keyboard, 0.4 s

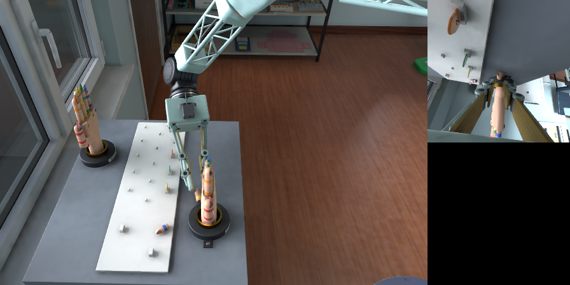R -42 713 624, 16 50 -85, 98 0 19, 26. Base. Camera 1544, 0 67 74, 100 -1 0

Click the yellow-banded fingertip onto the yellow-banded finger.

> d1 f19 s7
